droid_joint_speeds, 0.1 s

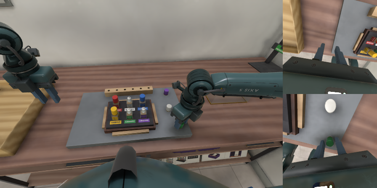R joints 85 55 -98 126 -100 81 -138, 355 -192 49, 0 1 -100, 50 -87 -1, 34. L joints 94 61 -86 110 -86 96 -134, 430 278 161, 1 0 -100, -6 -100 0, 34. Torso joints 349. Base. Camera 110 -8 479, 70 -7 -71, -10 -99 0

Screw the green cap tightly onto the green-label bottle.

[0.01, -0.07, -0.02, -0.02, -0.01, 0.08, 0.06, 1.00, 0.00, 0.00, 0.00, 0.00, 0.00, 0.00, 0.00, 0.69, 0.000, 0.000, 0.000, 0.00]
